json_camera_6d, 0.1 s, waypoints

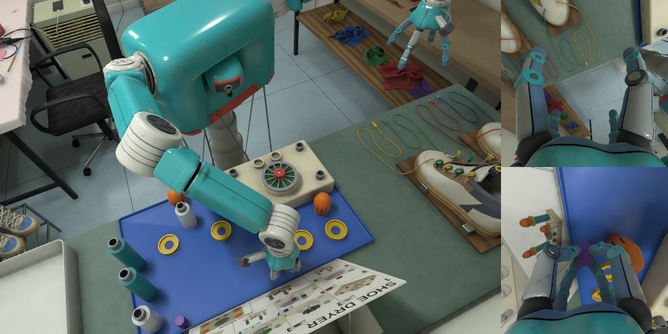R 77 244 768, 9 60 80, 43 -74 51, 18, tips 0 -16 122, 17 0 122, 0 16 122, -15 0 123. L 424 -295 784, 9 60 80, -71 60 -37, 126, tips 0 73 123, 73 0 123, 0 -73 123, -73 0 123. Base. Camera 1631, -9 -60 -80
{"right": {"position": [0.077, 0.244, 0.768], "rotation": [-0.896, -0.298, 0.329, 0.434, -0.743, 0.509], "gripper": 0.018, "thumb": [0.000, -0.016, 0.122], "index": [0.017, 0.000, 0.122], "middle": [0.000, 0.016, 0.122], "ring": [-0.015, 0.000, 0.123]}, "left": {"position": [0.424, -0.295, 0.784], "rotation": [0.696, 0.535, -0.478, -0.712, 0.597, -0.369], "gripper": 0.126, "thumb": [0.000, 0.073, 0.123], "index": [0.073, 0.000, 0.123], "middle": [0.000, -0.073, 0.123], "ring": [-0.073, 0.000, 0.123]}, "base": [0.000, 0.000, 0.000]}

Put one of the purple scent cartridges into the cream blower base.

{"right": {"position": [0.072, 0.202, 0.738], "rotation": [-0.890, -0.315, 0.330, 0.448, -0.737, 0.506], "gripper": 0.005, "thumb": [0.000, 0.008, 0.105], "index": [-0.017, 0.000, 0.096], "middle": [0.000, -0.019, 0.095], "ring": [0.020, 0.000, 0.094]}, "left": {"position": [0.424, -0.295, 0.784], "rotation": [0.696, 0.533, -0.481, -0.712, 0.599, -0.368], "gripper": 0.126, "thumb": [0.000, 0.073, 0.123], "index": [0.073, 0.000, 0.123], "middle": [0.000, -0.073, 0.123], "ring": [-0.073, 0.000, 0.123]}, "base": [0.000, 0.000, 0.002]}
